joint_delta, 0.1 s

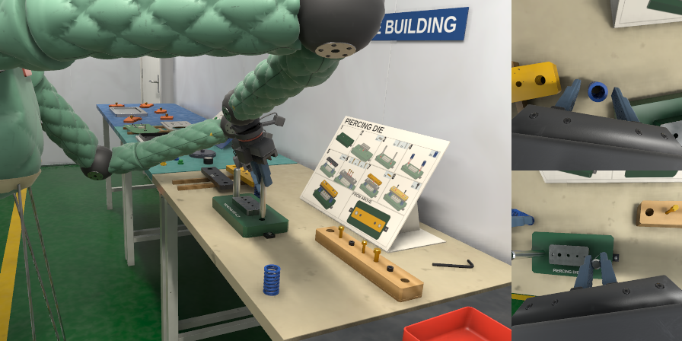R joints 98 42 -117 125 -123 63 81, 679 -109 997, 39 9 -92, 21 -98 0, 15. L joints 32 28 -37 106 -145 90 18, 798 133 903, 36 -17 -92, -40 -91 0, 58. Torso joints 781. Base. Camera 141 -1060 1315, 46 85 -26, 88 -46 4

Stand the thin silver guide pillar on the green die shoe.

R495499499498494499502485
